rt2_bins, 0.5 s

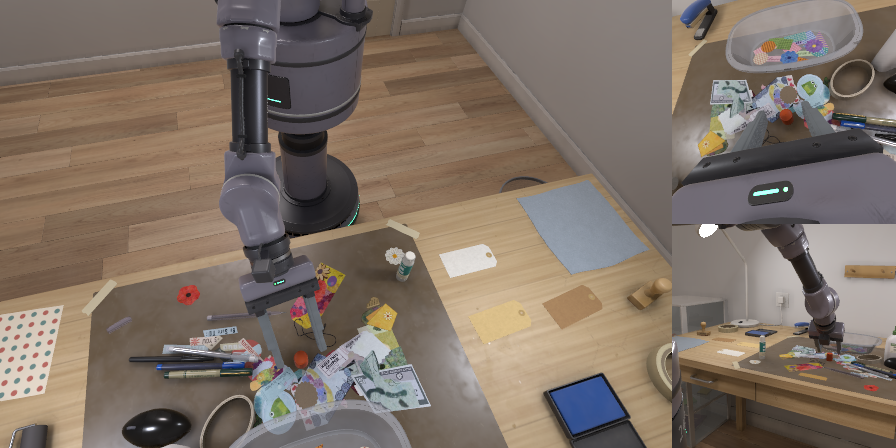R 647 410 46, 43 55 -72, 79 -62 0, 60. Camera 777 525 668, -50 -25 -83, -49 87 4

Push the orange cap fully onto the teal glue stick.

0 133 133 114 128 128 128 116
